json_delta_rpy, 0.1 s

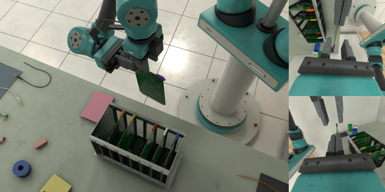R 675 -24 291, -30 95 13, 95 31 -7, 1. L 660 23 342, -9 7 -99, -95 -30 7, 30. Camera 938 375 922, -31 -40 -86, -79 61 0

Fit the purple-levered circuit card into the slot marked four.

{"right": {"grip": 0.00}, "left": {"position": {"x": 1.7, "y": -0.7, "z": -10.6}}}
